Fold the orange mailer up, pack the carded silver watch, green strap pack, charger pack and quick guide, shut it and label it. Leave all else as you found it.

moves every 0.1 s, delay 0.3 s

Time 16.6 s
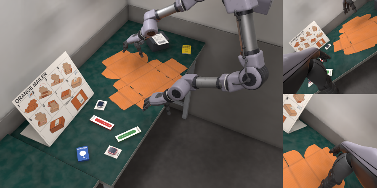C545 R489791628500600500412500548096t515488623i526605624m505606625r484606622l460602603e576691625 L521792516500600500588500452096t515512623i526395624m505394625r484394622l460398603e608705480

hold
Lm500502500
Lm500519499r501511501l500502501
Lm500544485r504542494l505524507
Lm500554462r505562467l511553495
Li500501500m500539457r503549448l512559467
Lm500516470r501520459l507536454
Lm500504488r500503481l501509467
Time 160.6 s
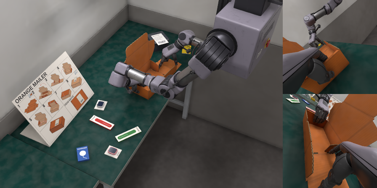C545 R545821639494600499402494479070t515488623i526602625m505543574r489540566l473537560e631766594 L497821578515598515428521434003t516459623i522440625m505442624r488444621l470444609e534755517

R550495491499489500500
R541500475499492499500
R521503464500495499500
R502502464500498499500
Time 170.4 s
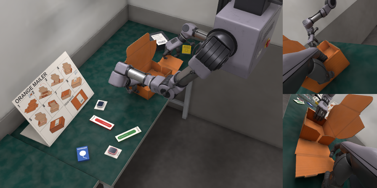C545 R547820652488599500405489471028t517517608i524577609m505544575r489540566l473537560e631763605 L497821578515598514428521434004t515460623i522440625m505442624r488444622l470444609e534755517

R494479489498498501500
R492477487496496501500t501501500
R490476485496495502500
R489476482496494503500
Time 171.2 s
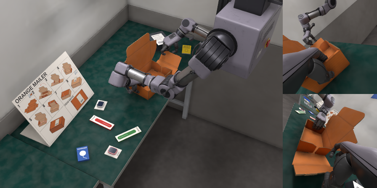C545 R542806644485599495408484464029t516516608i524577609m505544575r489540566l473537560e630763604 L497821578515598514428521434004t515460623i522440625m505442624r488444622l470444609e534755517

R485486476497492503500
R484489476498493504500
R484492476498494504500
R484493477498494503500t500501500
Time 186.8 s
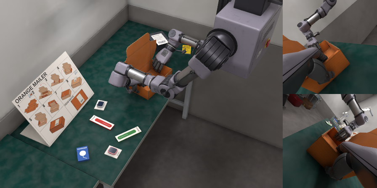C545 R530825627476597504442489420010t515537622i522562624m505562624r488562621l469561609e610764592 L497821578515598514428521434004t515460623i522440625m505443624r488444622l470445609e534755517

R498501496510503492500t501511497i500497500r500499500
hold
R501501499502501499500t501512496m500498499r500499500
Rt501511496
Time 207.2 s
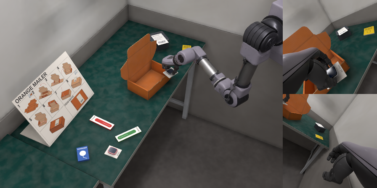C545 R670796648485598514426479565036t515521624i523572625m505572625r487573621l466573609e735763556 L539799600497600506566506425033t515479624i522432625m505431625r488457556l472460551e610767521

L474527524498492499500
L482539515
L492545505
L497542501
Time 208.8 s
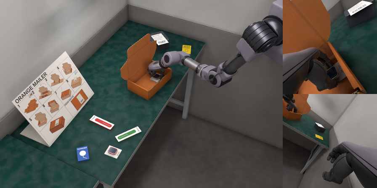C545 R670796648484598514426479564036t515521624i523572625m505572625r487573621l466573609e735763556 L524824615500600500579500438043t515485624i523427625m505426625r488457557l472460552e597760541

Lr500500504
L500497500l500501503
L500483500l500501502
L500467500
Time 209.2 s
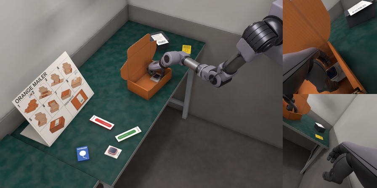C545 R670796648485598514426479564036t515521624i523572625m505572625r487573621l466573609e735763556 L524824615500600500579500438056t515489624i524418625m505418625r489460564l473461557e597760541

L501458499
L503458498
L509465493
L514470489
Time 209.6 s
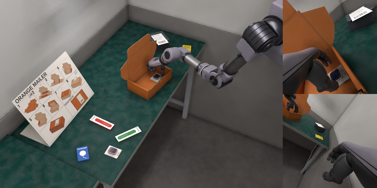C545 R670796648484598514426479564036t515521624i523572625m505572625r487573621l466573609e735762556 L524813614500600500579500438056t515489624i524418625m505418625r489459566l473462559e598761539

L512482491
L506492496
hold
L500499500
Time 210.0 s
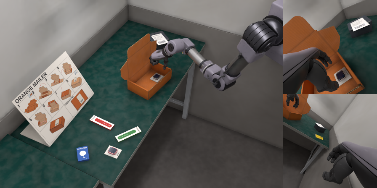C545 R670796648485598514426479564036t515521624i523572625m505572625r487573621l466573609e735763557 L529800611500600500579500438056t515489624i524418625m505418625r489459566l473462559e602763536

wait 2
L500500500
hold
L496502489500501500500t500501500i500499500m500499500
L487504469500503500500
L480507453500505500500
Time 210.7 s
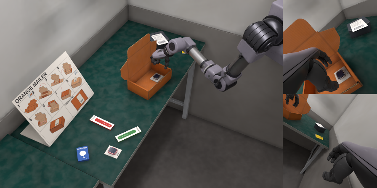C545 R670796648484598514426479564036t515521624i523572625m505572625r487573621l466573609e735763556 L529800611500600500579500438056t515489624i524418625m505418625r489459566l473462559e602763536

L478507449500506500500
L479507450500505500500
L479506451500505500500
L479507451500505500500
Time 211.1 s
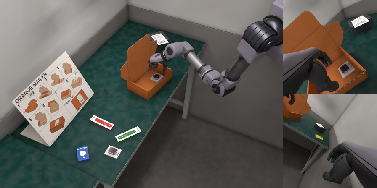C545 R670796648484598514426479564036t515521624i523572625m505572625r487573621l466573609e735762557 L523802597500600500575500434057t515489624i524417625m505417625r489459566l473462559e595765519

L478507450500505500500
L479507450500505500500
L479506451500505499500
L479507450500505499500
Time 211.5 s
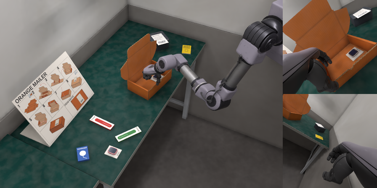C545 R670796648484598514426479564036t515521624i523572625m505572625r487573621l466573609e735762557 L514805576499600500570500429057t515489624i524417625m505417625r489459566l473462559e583760495

L479507450501505500500
L479507450501505500500
L479507449500505500500
L478506450500505500500
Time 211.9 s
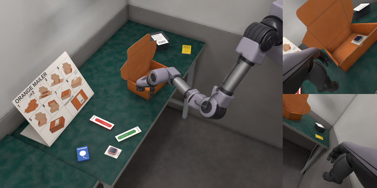C545 R670796648484598514426479564036t515521624i523572625m505572625r487573621l466573609e735762557 L505807556500600500565500424057t515489624i524417625m505417625r489459566l473462559e573746474

L479507451500506500500
L479507451500506500500
L479507450500505500500
L479507451500504500500
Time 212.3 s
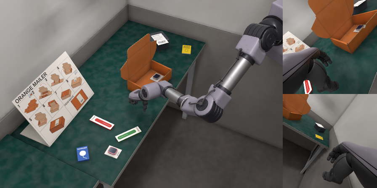C545 R670796648484598514426479564036t515521624i523572625m505572625r487573621l466573609e735762557 L496810534500600500558500419057t515489624i524417625m505417625r489459566l473462559e564730462

L481506454499504499500
L485504465500504499500
L491502481500503500500
L497501493
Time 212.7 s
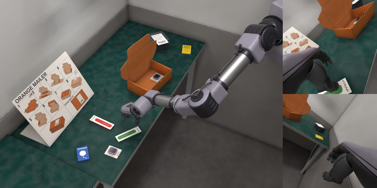C545 R670796648484598514426479564036t515521624i523572625m505572625r487573621l466573609e735762556 L487813514499600500552500415057t515489624i524417625m505417625r489459566l473462559e557719460

hold
hold
hold
L499517498500501500500
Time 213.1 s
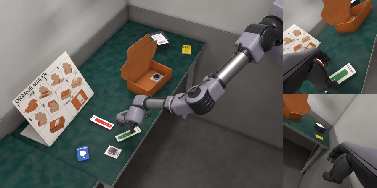C545 R670796648485598514426479564036t515521624i523572625m505572625r487573621l466573609e735763556 L483814506500600500549500413057t515489624i524417625m505417625r489459566l473462559e556719461

L498532497500503500500
L501532500
L501520501
L499509499
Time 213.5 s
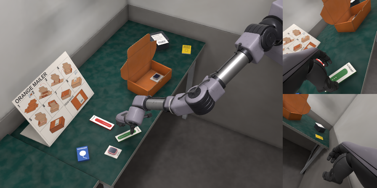C545 R670796647484598514426479565036t515521624i523572625m505572625r487573621l466573609e735763556 L483819505500600500548500413057t515489624i524417625m505417625r489459566l473462559e557727466

L500503499
hold
L500500500t500498500i500502500m500502500
Lt500495500i499505500m500505500
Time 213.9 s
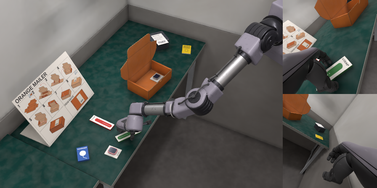C545 R670796648485598514426479565036t515521624i523572625m505572625r487573621l466573609e735763556 L483826505500600500547500412057t515489624i524417625m505417625r489459566l473462559e558732471

hold
Lt500495500i500505500m500505500
Lt500496500i500505500m500505500
Lt500496500i500505500m500505500
Lt500496500i500505500m500505500
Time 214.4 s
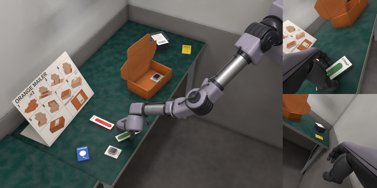C545 R670796648484598514426479564036t515521624i523572625m505572625r487573621l466573609e735763556 L483826505500600500547500412049t515485624i523422625m505422625r489459566l473462559e558732471

Lt500496500i500505500m500505500
Lt500496500i500505500m500505500
Li500501500m500501500
Lt501490498i500503499m500503499r500500498l500500498
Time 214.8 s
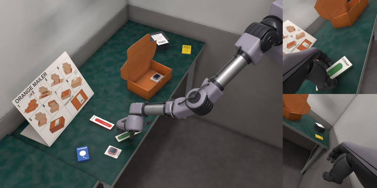C545 R670796648485598514426479564036t515521624i523572625m505572625r487573621l466573609e735763556 L483826505500600500547500412038t515481625i523428625m505428625r489459566l473462559e558732471

Lt501483496i500506498m500506497r500500497
L500498500t501483496i499508498m500507497r500500497l500500497
L499489500t501483496i499510498m500509497r500500497
L499478499r500500497l500500498
L499466499l500500498
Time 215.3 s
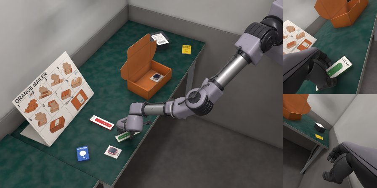C545 R670796648485598514426479564036t515521624i523572625m505572625r487573621l466573609e735763556 L483826505500600500547500412035t515478624i523428625m505429625r489459563l473462557e558731471

L500458499r500499497l500500498
L501459500
L501463501r500499497l500499498
L500471501
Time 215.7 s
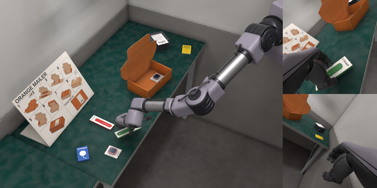C545 R670796648484598514426479564036t515521624i523572625m505572625r487573621l466573609e735762557 L483813505499600500547500412035t515478624i523429625m505429625r488459559l473462554e555717461

L500481501
L500490500r500499499l500499498
hold
hold
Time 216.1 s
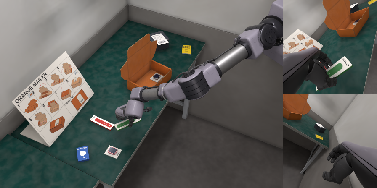C545 R670796648484598514426479564036t515521624i523572625m505572625r487573621l466573609e735762557 L483801505499600500547500412035t515478624i523429625m505429625r488458557l473461553e546695462

hold
hold
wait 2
L499499500
hold
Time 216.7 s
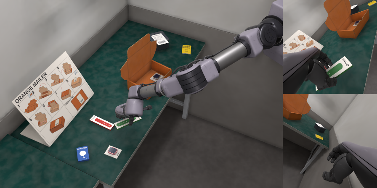C545 R670796648485598514426479564036t515521624i523572625m505572625r487573621l466573609e735763556 L483800505500600500547500412035t515478624i523429625m505429625r488457556l472461551e545693463

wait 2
L503500507500499500500
L505501514500498500500
L506501517500498500500
L507501517500498500500
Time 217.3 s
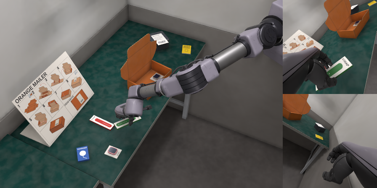C545 R670796648484598514426479564036t515521624i523572625m505572625r487573621l466573609e735763556 L483799506500600500548500412035t515478624i523429625m505429625r488457556l472461551e545693463

L506500517500497500500
L506500519
L508500521501498500500
L508500522501497500500
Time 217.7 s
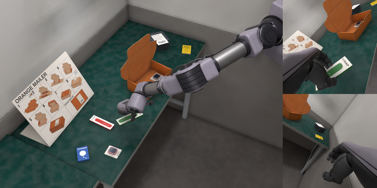C545 R670796648485598514426479564036t515521624i523572625m505572625r487573621l466573609e735763556 L486800513500600500551500414035t515478624i523429625m505429625r488457556l472461551e545692463

L507500522500496501500
L507500522500497501500
L509500527500496501500
L512500538501495500500
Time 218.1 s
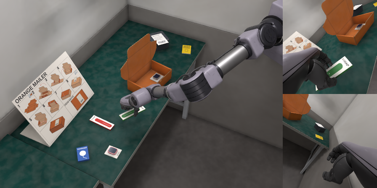C545 R670796648485598514426479565036t515521624i523572625m505572625r487573621l466573609e735763556 L489800522500600500554499416035t515478624i523429625m505429625r488457556l472461551e551703458

L517501549501494500500
L518501552500493501500
L518500553500493501500
L518499554500493500500
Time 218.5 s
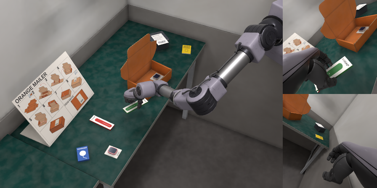C545 R670796648485598514426479565036t515521624i523572625m505572625r487573621l466573609e735763556 L495800537501600500559500420035t515478624i523429625m505429625r488457556l472461551e559722460

L518499552500493500500
L518499553500493501500
L519500553500493501500
L519501553500493500500
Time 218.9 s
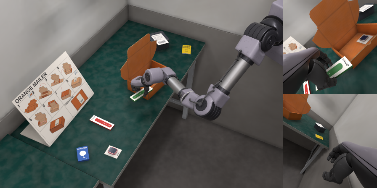C545 R670796648485598514426479565036t515521624i523572625m505572625r487573621l466573609e735763556 L502800559500600500568500427035t515479624i523429625m505429625r488457556l472461551e571748478

L517502552500493500500
L514504552500493500500
L508513547500495500500
L496528533
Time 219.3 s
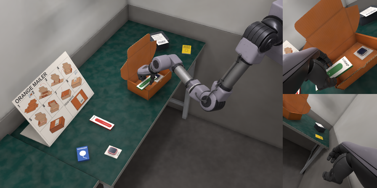C545 R670796648485598514426479565036t515521624i523572625m505572625r487573621l466573609e735763556 L510800582500600500575500434035t515478624i523429625m505429625r488457556l472461551e583761505

L489541518500499501500t503483496l500499500
L491547506
L498544500
L500533498
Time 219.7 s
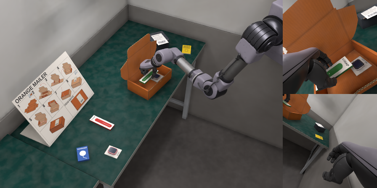C545 R670796648485598514426479565036t515521624i523572625m505572625r487573621l466573609e735763556 L510810597500600500578500438035t515479624i523429625m505429625r488457556l472460551e587762524

L499520498t501490498i500506499m500505499
Lt500498500i500501500m500501500
L500502499500500500500t500501500i500499500m500499500
hold
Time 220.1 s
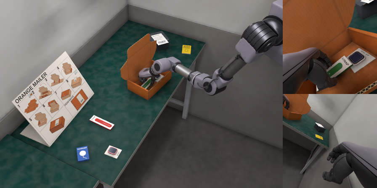C545 R670796648485598514426479564036t515521624i523572625m505572625r487573621l466573609e735763556 L510824597500600500578500438035t516479624i523429625m505429625r488457556l472460551e587761528

Li500499500m500499500
L499500499t500501500i500499500m500499500
Lt500504500i500496500m500496500
Lt500508500i501493500m500492500r500502504l500502503
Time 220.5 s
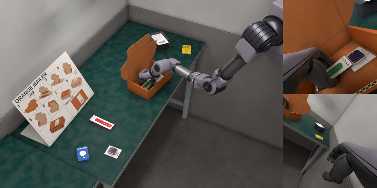C545 R670796648484598514426479564036t515521624i523572625m505572625r487573621l466573609e735763556 L510825597500600500578500438039t516481624i523427625m505427625r488457556l472460551e587761528

Li501492500m500492500r500501505l501502505
Lt499504500r500501505l501502506
Lr500501505l500501505
Lm500499500r500501505
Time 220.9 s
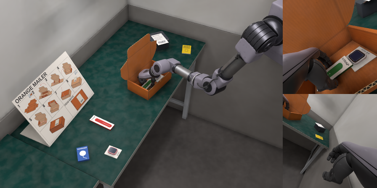C545 R670796648485598514426479564036t515521624i523572625m505572625r487573621l466573609e735763556 L510825597500600500578500438052t516487624i523420625m505420625r488459559l473461554e587761528

L500493500l500500502
L500477500
L500463500
L501458499
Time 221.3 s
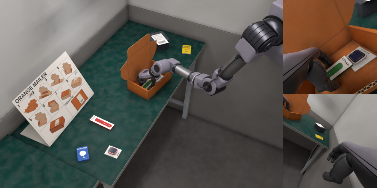C545 R670796648485598514426479564036t515521624i523572625m505572625r487573621l466573609e735763556 L510824597500600500578500438056t515489624i524418625m505418625r489460565l473462559e587761527

L504460497
L511465492
L514473489
L511485491
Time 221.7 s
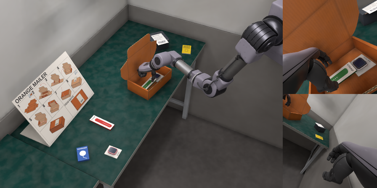C545 R670796648484598514426479564036t515521624i523572625m505572625r487573621l466573609e735763556 L510807596500600500578501438056t515489624i524418625m505418625r489460566l473462559e587762523

L505493496
hold
hold
hold
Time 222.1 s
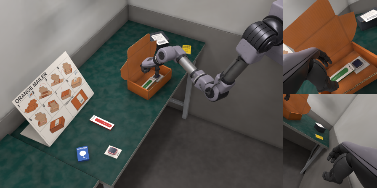C545 R670796648484598514426479564036t515521624i523572625m505572625r487573621l466573609e735763557 L514800593500600500578500438056t515489624i524418625m505418625r489460566l473462559e589763519

L491503481500495500500t500503500i500497500m500497500
L482505462500489500500t500506500i501494500m500494500
L477507450500487500500t500508500i501492500m500492500
L477506451500487500500
L479506454500488500500
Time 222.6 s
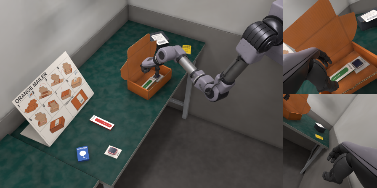C545 R670796648484598514426479564036t515521624i523572625m505572625r487573621l466573609e735762557 L511801586500600500583500444062t515491624i524415625m505415625r489460566l473462559e586763512

L478506453500487500500
L478507452500487500500
L478506453499487500500
L478506452499487500500
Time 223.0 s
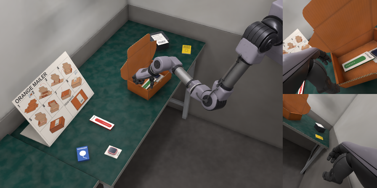C545 R670796648484598514426479564036t515521624i523572625m505572625r487573621l466573609e735762557 L503803568500600501591500458073t515497624i525409625m505409625r489460566l473462559e580758495

L478506453500487500500
L478507452500487501500
L479507453500488500500
L479506453500488500500
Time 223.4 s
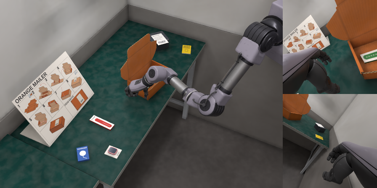C545 R670796648484598514426479564036t515521624i523572625m505572625r487573621l466573609e735762557 L493805548500600500597500476073t515497624i525409625m505409625r489460566l473462559e573751481

L478505453500487500500
L478506454500487500500
L478507453499487500500
L479506453499488501500
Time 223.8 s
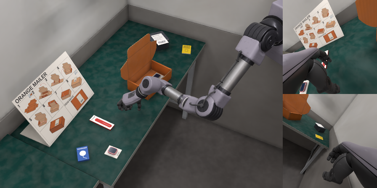C545 R670796648484598514426479564036t515521624i523572625m505572625r487573621l466573609e735762557 L484808528500600501600500494073t515497624i525409625m505409625r489460566l473462559e568742472

L478506453500487501500
L478506453500487500500
L478505455500488500500
L479506455499488500500
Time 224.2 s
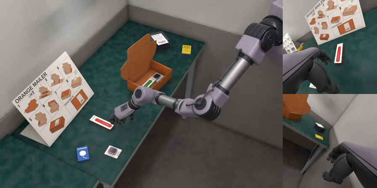C545 R670796648484598514426479564036t515521624i523572625m505572625r487573621l466573609e735762557 L474811508500600500599500513073t515497624i525409625m505409625r489460566l473462559e565737468

L482505460499489501500
L488504474499492501500
L495502488
L499501497
